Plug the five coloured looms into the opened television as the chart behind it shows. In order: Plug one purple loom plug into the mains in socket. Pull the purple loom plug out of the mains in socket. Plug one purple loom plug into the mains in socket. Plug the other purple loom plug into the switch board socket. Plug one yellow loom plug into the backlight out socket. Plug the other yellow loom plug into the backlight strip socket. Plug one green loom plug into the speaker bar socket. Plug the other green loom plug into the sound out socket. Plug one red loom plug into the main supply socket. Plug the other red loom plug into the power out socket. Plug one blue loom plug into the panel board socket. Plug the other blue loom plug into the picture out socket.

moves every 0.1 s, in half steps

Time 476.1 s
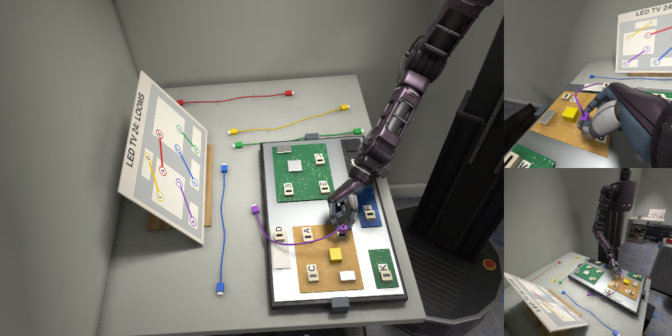C551 R540736392503565424400500497005t513528604i513552605m505538552r491536547l482535542e598682477

hold
hold
R501504498t502519493i503481493
R501510498500504500500t502518493i503482493
R501514498i503483494
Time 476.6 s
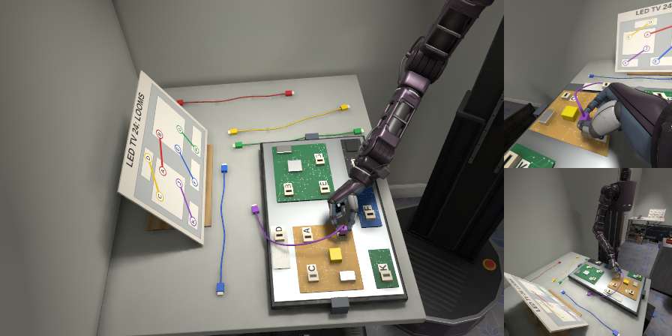C551 R540737392502565424400500498005t513528604i513552605m505538552r491536547l482535542e599682476

R501514498502504501500t502517494
R501510498510502501500i503484494
R500508500519502499500t502516494
R500504500529502500500
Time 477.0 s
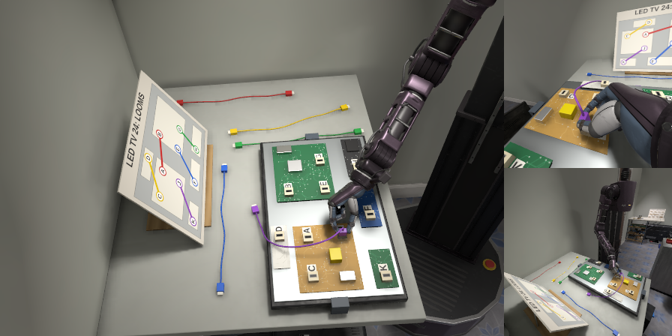C551 R540739392500570428400500499005t514528604i514553605m505538552r491536547l482535542e599683474

R500502500537502501500
R502502499542502500500t499515495
R502502499544502501500e479498481
R503502497544502501500
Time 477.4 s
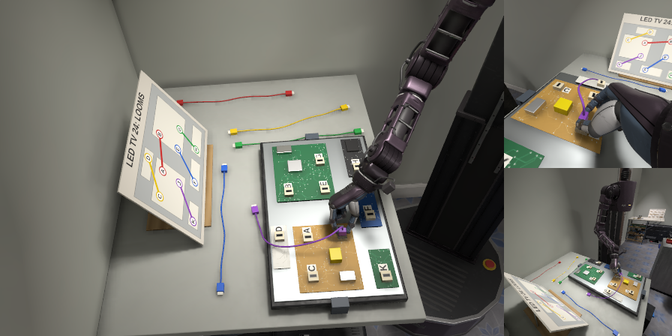C551 R540739393499586449400499501005t515528604i514553605m505538552r491536547l482535542e596683471

R501500496542502500500
R502500494534502500500
R501502496523500501500
R502502499513500500500
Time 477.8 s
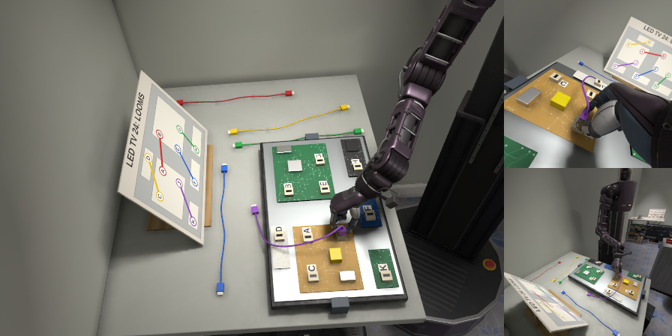C551 R540739393498596470400498502005t515527604i514552605m505538552r491536547l482535542e594683465

hold
hold
hold
hold
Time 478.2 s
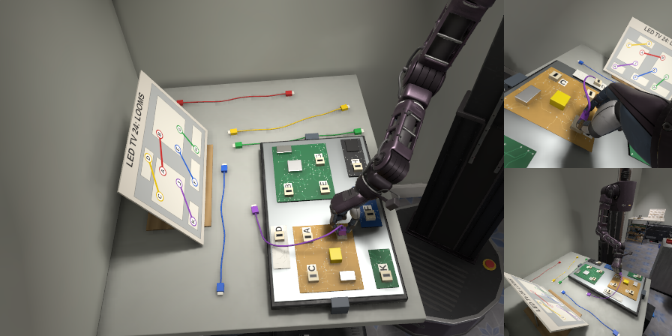C551 R540739393498596472400499502005t515527604i514552605m505538552r491536547l482535542e594683464

hold
hold
hold
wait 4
Rt499516495
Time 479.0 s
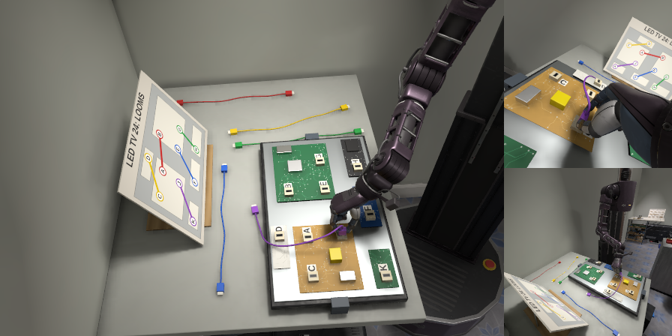C551 R540739393498596472400499502005t514527604i514552605m505538552r491536547l482535542e594683464

hold
hold
hold
hold
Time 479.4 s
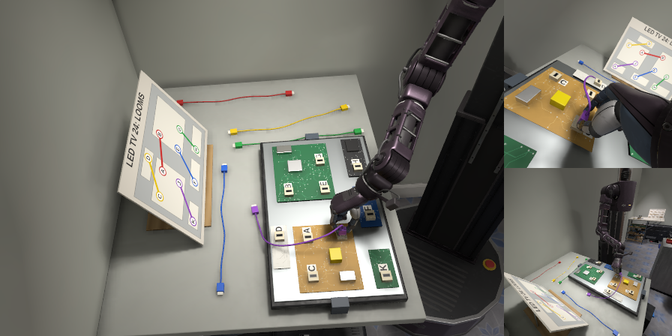C551 R540739393498596472400499502005t513527604i514552605m505538552r491536547l482535542e594683464

hold
hold
hold
hold
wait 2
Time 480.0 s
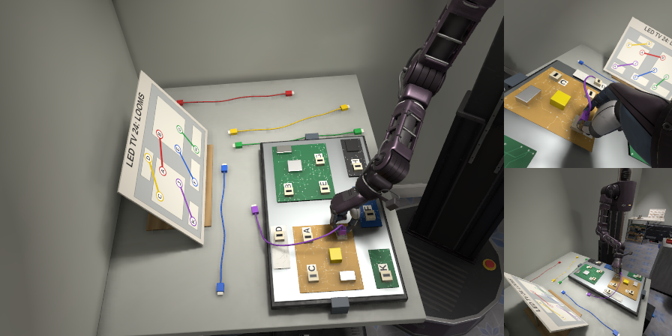C551 R540739393498596472400499502005t513527604i514552605m505538552r491536547l482535542e594683464

hold
hold
hold
hold
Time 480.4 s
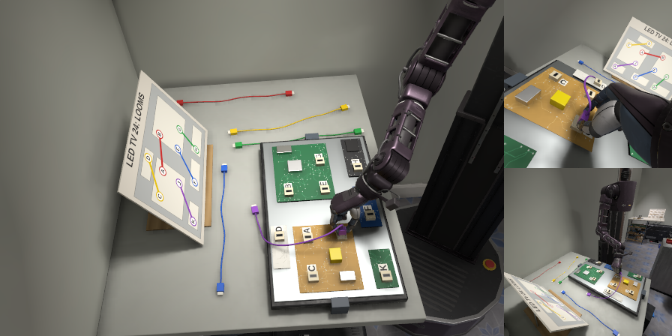C551 R540739393498596472400499502005t513527604i514552605m505538552r491536547l482535542e594683464

hold
hold
hold
hold
hold
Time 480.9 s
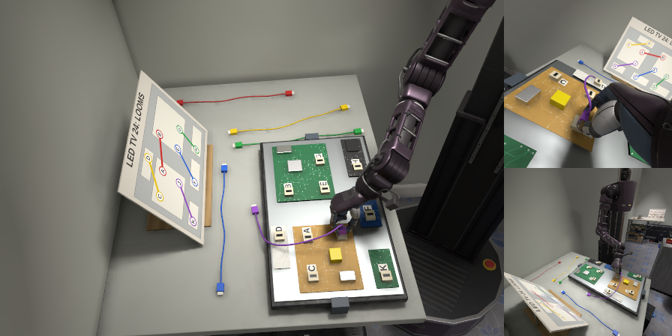C551 R540739393498596472400499502005t513527604i514552605m505538552r491536547l482535542e594683464

hold
hold
Rt502516494i502485495
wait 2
Rt502525489i503475488m500500501l500500501
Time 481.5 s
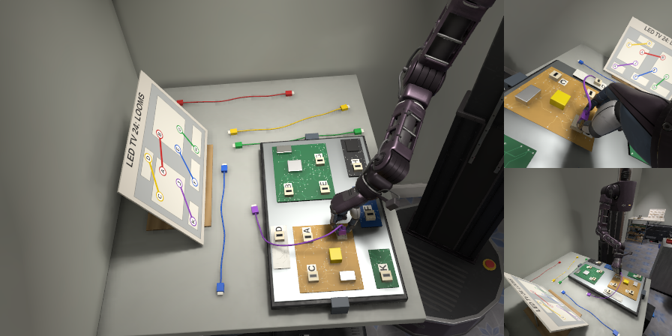C551 R540739393498596472400499502005t514528604i515553605m505538552r491536547l482535542e594683464

R501504498499498502500t504532482i505467481
Rt504533482
R502504501499498502500i506467481
R502506501l501500500
